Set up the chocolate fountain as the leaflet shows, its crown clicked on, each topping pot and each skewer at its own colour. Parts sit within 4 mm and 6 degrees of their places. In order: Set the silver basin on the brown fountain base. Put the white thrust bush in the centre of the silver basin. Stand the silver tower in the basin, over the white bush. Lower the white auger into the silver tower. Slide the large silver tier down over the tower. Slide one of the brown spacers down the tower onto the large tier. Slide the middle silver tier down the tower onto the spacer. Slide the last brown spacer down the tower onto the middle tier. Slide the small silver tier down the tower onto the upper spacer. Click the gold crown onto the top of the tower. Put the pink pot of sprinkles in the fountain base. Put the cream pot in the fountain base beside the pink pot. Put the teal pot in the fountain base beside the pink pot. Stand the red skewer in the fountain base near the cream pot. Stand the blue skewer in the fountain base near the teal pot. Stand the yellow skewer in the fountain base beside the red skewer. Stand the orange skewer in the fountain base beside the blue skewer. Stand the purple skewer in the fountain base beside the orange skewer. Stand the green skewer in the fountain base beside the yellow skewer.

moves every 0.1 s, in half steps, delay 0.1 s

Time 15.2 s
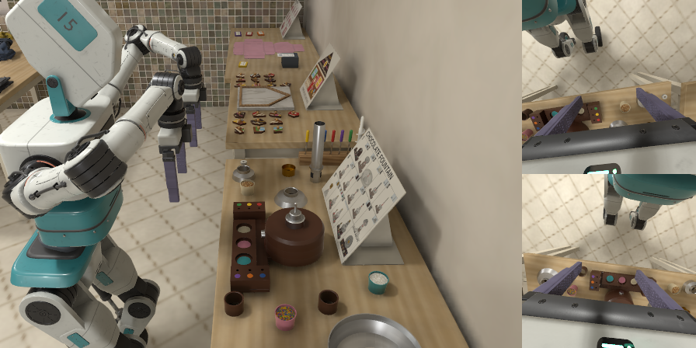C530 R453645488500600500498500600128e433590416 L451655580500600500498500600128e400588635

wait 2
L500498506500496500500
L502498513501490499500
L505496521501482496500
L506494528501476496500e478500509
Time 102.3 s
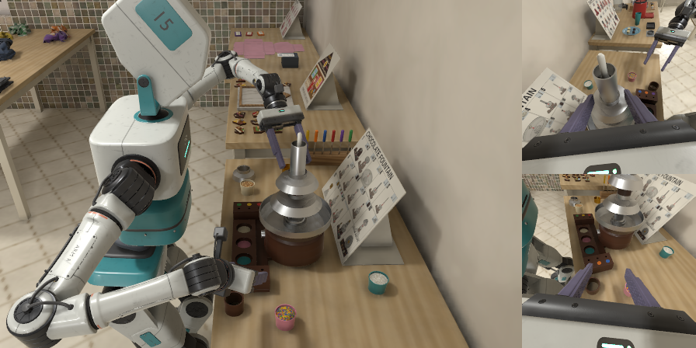C530 R496687447529564571593500463077e403653387 L530645522529564429407500462072e475609635

R450570469499490501500e453518527 L475500579500492500506
R457572484497492500500e470518524 L474518583500492500500
R469568501497494500500e483510515 L473530581501492501500
R486550515499496501500e500504503 L470538576501492501500
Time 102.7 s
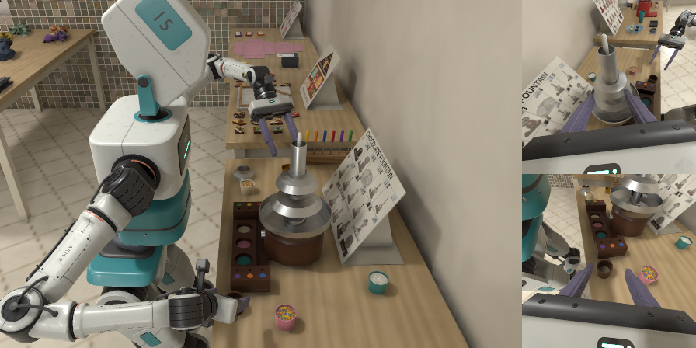C530 R486703444524564573595499469077e395656392 L525647540533564431410500457072e458616646

R502532521 L465544572500492500500
R505514515 L467546567500490500500
R503504506 L469544565501492501500
L476532552501494501500
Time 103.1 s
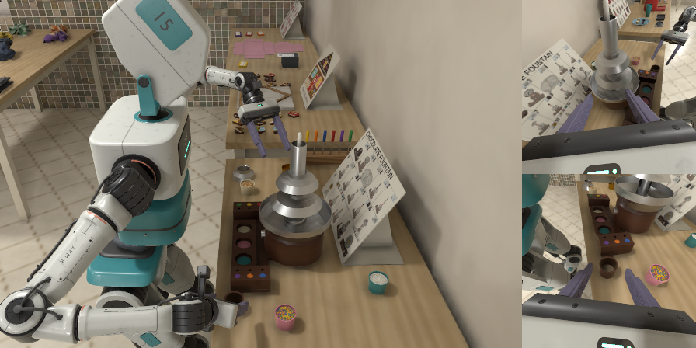C530 R486707447524564573595500469077e396656391 L517657556538564433413500450078e438625652

L484522534
L493512519501498501500
hold
hold
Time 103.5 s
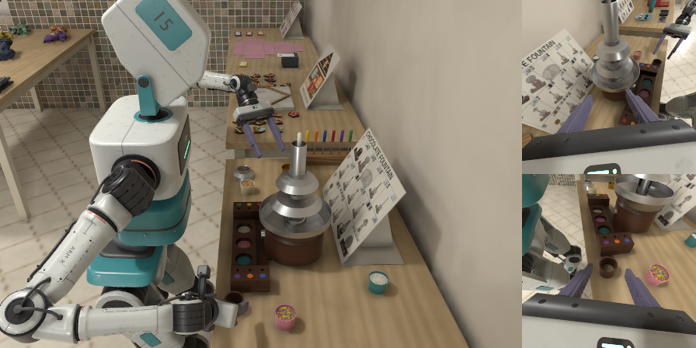C530 R487707447524564573595500469077e396656391 L515660561539564434414500449078e432628653

hold
hold
R502508513
R506518525
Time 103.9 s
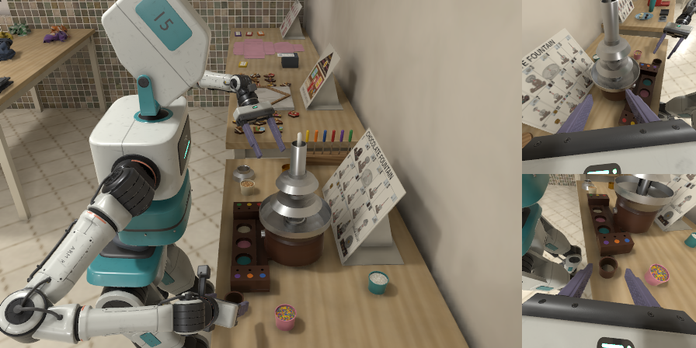C530 R487708448524564573595500469077e397656391 L515660561539565434414500449078e432628653

R509524531
R509526531e525486482
R506522522e534450466
R505516515e543430461
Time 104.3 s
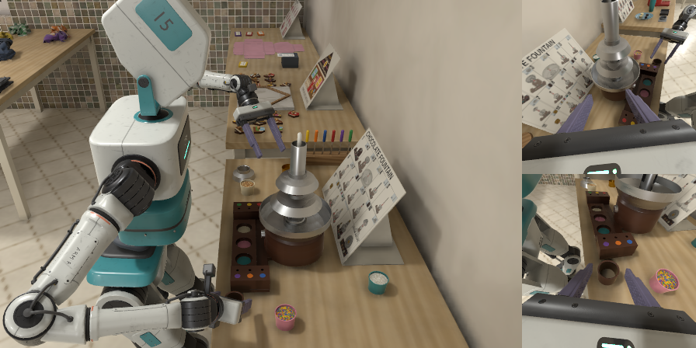C530 R489713454523564573595500469077e403651386 L515660561539565435414500449078e432628653

R502508510e530454476
hold
R500500500
R501500499500500500460
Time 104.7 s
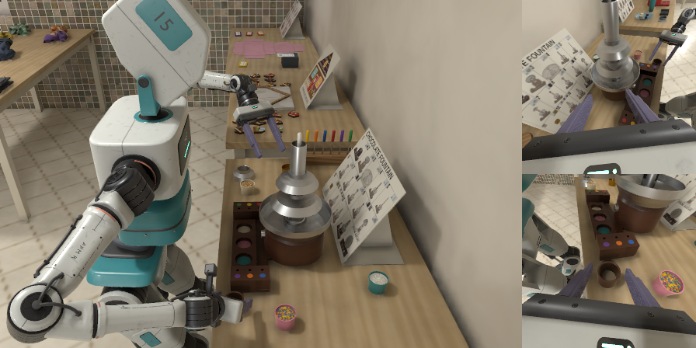C530 R489714456524564573595500469077e406645383 L515660561539565434414500449078e432628653

R501500499500500500460
R500500500500500500460
R500500500500500500460
R500500500500500500460
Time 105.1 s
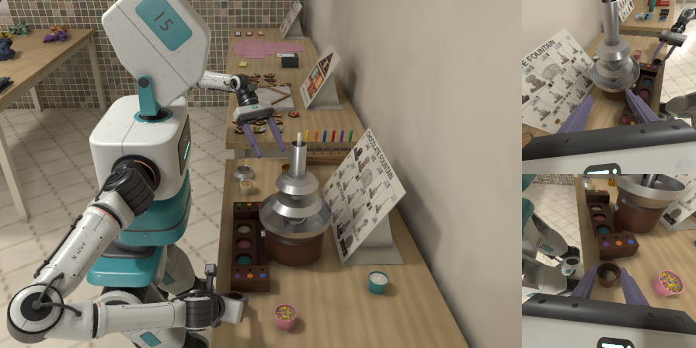C530 R489714455523564573595500469051e407645383 L515660561539565434414500449078e432628653

R500500500500500500490
R500500500500500500490
R500500500500500500490
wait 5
R500484500e499490499
R501464501e498476496
R506438505e505460491
R514416511e511462491
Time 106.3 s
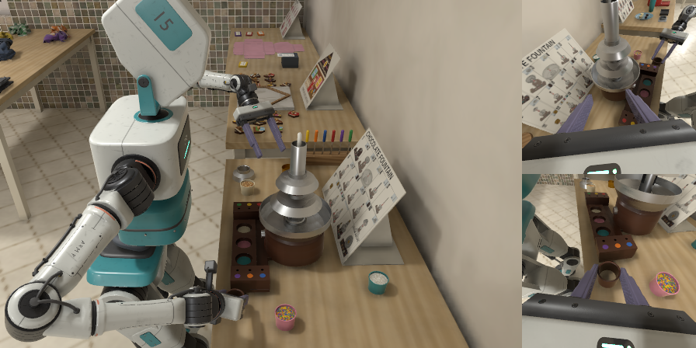C530 R489709456524565573595500469051e407640382 L515660561539565434414500449078e432628653

R522406518e515476492
R528404523e524490492
R532404527e537496490
R532406530e548496490
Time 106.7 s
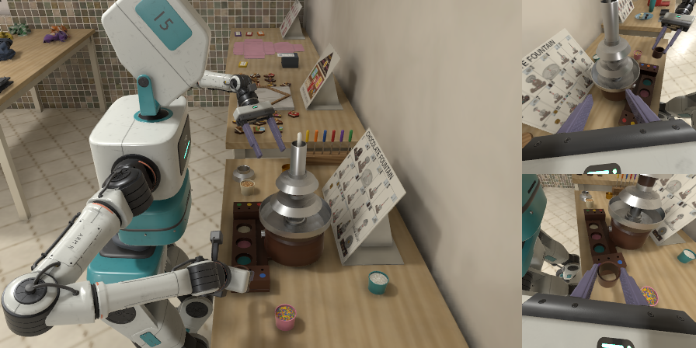C530 R495688459523565572595500469051e412636380 L515660561539565434414500449078e432628653

R532408533
R534408534
R532408539
R531408540
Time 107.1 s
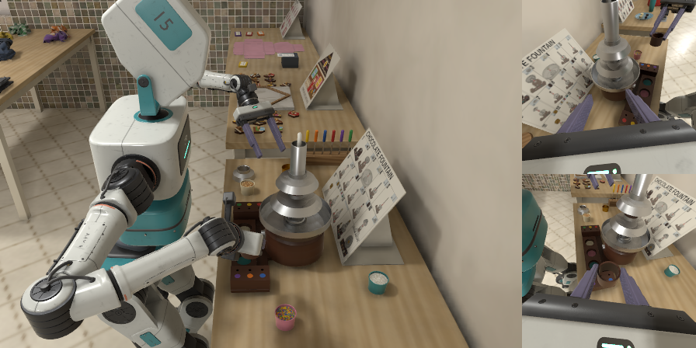C530 R502667467523565572595500469051e426632377 L515660561539565435414500449078e432628653

R529410542
R527412545
R525412549
R525412549
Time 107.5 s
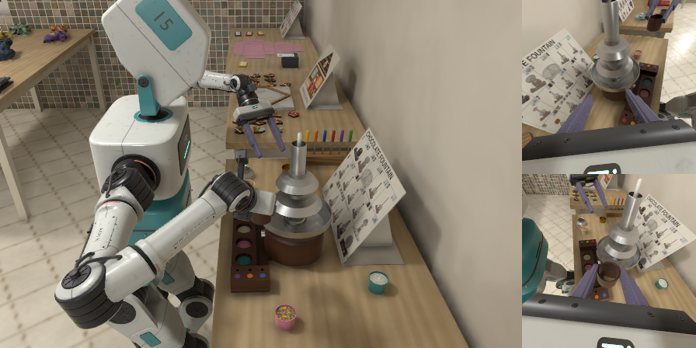C530 R508647476523565572595500469051e443623378 L515660561539565435414500449078e432628653

R527414550e567442522
R530418553
R534420554
R538422555
